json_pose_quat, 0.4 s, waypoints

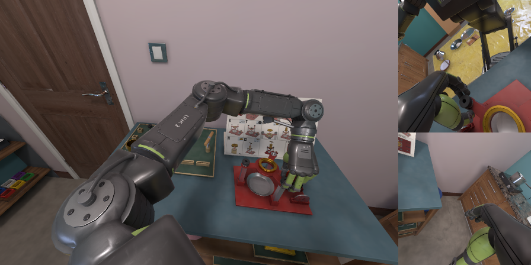R 423 -295 251, 0 0 -100, 100 0 0, 96, tips 15 -12 123, 21 106 124, 4 106 125, -13 107 122, -28 104 102. L 477 116 149, 0 1 -100, 77 64 1, 29, tips 14 -25 124, 24 -69 125, 6 -69 125, -10 -41 63, -22 -40 57. Base. Head 51 38. Camera 78 66 573, 50 61 -62, 77 -63 0
{"right": {"position": [0.423, -0.295, 0.251], "rotation": [0.001, -0.707, -0.707, 0.000], "gripper": 0.096, "thumb": [0.015, -0.012, 0.123], "index": [0.021, 0.106, 0.124], "middle": [0.004, 0.106, 0.125], "ring": [-0.013, 0.107, 0.122], "little": [-0.028, 0.104, 0.102]}, "left": {"position": [0.477, 0.116, 0.149], "rotation": [0.001, -0.426, -0.905, -0.007], "gripper": 0.029, "thumb": [0.014, -0.025, 0.124], "index": [0.024, -0.069, 0.125], "middle": [0.006, -0.069, 0.125], "ring": [-0.010, -0.041, 0.063], "little": [-0.022, -0.040, 0.057]}, "base": [0.000, 0.000, 0.000], "head": [0.886, 0.665]}

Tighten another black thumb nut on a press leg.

{"left": {"position": [0.476, 0.116, 0.151], "rotation": [0.001, 0.020, -1.000, -0.003], "ring": [-0.010, -0.041, 0.066], "little": [-0.021, -0.040, 0.059]}}
